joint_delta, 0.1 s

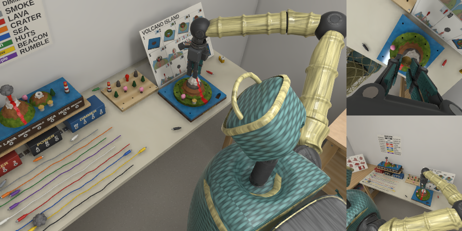R joints 132 49 48 110 113 75 20, 694 -268 190, 1 0 -100, 47 -88 0, 22. Torso joints 579. Base. Camera -184 469 1204, 52 -39 -76, -53 -85 6

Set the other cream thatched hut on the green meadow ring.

R514552490520477523386496 B500500500
